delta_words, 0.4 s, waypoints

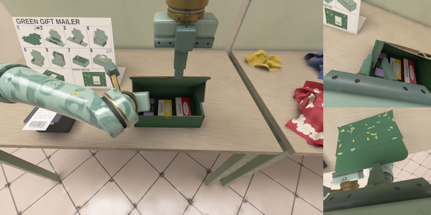R 42 195 277, 0 100 1, 100 0 -4, 0. L -89 319 316, 0 60 80, 100 -5 4, 30. Base. Camera 1227, 0 76 65, 100 0 0

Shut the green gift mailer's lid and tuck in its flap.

R down 1 L left 1 up 1 near 17 tipnear 9 cw 2 tipleft 2 B500500500
